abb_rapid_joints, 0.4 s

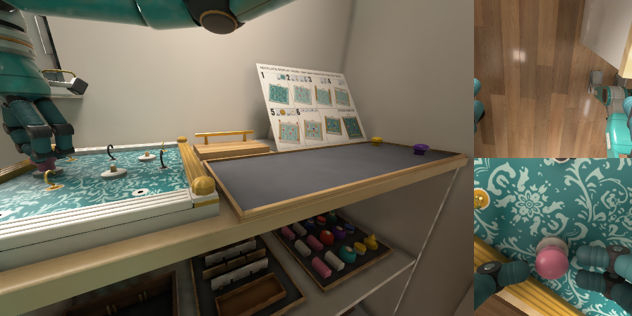R joints 122 8 -69 51 -94 94 24, 525 159 845, 0 0 -100, -71 -71 1, 37, tips 0 -28 130, 12 27 131, -12 26 131. L joints 97 124 -53 131 -65 94 -52, 330 396 954, -2 8 -100, 2 -100 -8, 126, tips 0 75 145, 12 -74 147, -12 -74 147. Torso joints 356. Base. Head -23 17. Camera 178 -36 922, 88 -37 -30, -39 -92 0
T_ROB_R: MoveAbsJ [122.3,8.1,-69.3,51.0,-93.6,94.5,23.8], vmax, fine, tool0;
T_ROB_R: g_MoveTo 37.0;
T_ROB_R: Set_thumb [0.0,-27.6,129.6];
T_ROB_R: Set_index [11.5,26.8,131.0];
T_ROB_R: Set_middle [-11.5,26.2,130.8];
T_ROB_L: MoveAbsJ [97.4,123.8,-52.9,130.9,-64.8,93.5,-52.0], vmax, fine, tool0;
T_ROB_L: g_MoveTo 126.1;
T_ROB_L: Set_thumb [0.0,75.3,145.5];
T_ROB_L: Set_index [11.5,-74.1,146.5];
T_ROB_L: Set_middle [-11.5,-74.1,146.5];
Set_torso [355.9];
Set_base [0.0,0.0,0.0];
Set_head [-22.8,17.2];

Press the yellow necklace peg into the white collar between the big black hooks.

T_ROB_R: MoveAbsJ [123.4,11.1,-68.2,54.8,-92.4,96.5,25.0], vmax, fine, tool0;
T_ROB_R: Set_thumb [0.0,-27.3,129.6];
T_ROB_R: Set_index [11.5,27.0,130.9];
T_ROB_R: Set_middle [-11.5,26.2,130.7];
T_ROB_L: MoveAbsJ [97.4,123.7,-52.8,130.9,-64.8,93.6,-51.9], vmax, fine, tool0;
T_ROB_L: g_MoveTo 126.0;
Set_head [-22.7,17.2];
